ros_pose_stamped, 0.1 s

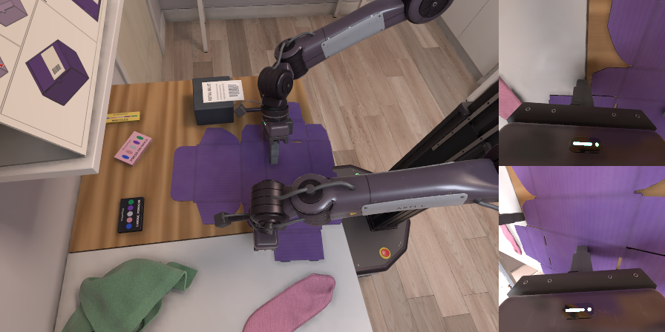R 430 -35 16, 1 51 -86, 0 -86 -51, 0. L 496 160 12, 0 0 -100, -9 -100 0, 0. Base. Camera 569 315 668, -9 -46 -88, -99 13 4
right_pose: {position: {x: 0.4304, y: -0.0355, z: 0.0155}, orientation: {x: -0.964, y: 0.000, z: -0.006, w: 0.267}}
right_gripper: {position: 0.0000}
left_pose: {position: {x: 0.4964, y: 0.1601, z: 0.0120}, orientation: {x: 0.999, y: -0.046, z: 0.001, w: 0.001}}
left_gripper: {position: 0.0000}
base: {forward: 0.0000, left: 0.0000, turn_left: 0.000}

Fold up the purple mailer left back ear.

right_pose: {position: {x: 0.4260, y: -0.0383, z: 0.0060}, orientation: {x: -0.966, y: 0.003, z: 0.001, w: 0.259}}
right_gripper: {position: 0.0005}
left_pose: {position: {x: 0.4955, y: 0.1447, z: 0.0102}, orientation: {x: 0.999, y: -0.047, z: 0.002, w: 0.001}}
